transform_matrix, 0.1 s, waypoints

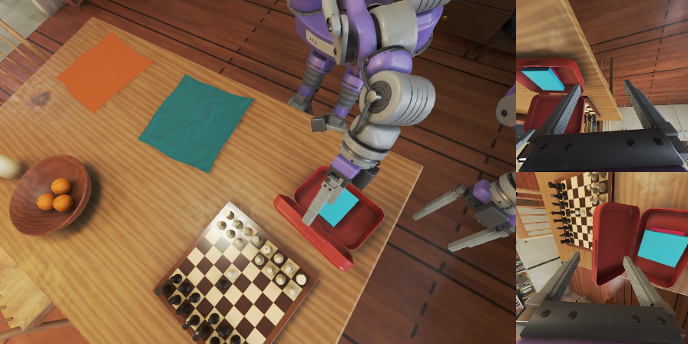R 556 311 212, 58 0 -81, -81 10 -58, 80. L 420 525 117, 49 -15 -86, 10 99 -12, 80. Camera 672 336 711, -18 -32 -93, -64 75 -14
right matrix: -0.078 -0.808 0.584 0.556 -0.995 0.096 0.000 0.311 -0.056 -0.582 -0.812 0.212; gripper: 0.080
left matrix: -0.868 0.101 0.486 0.420 0.029 0.988 -0.153 0.525 -0.496 -0.119 -0.860 0.117; gripper: 0.080

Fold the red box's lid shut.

right matrix: -0.093 -0.774 0.626 0.585 -0.996 0.081 -0.048 0.307 -0.014 -0.628 -0.778 0.165
left matrix: -0.869 0.092 0.486 0.420 0.017 0.987 -0.157 0.525 -0.494 -0.128 -0.860 0.117
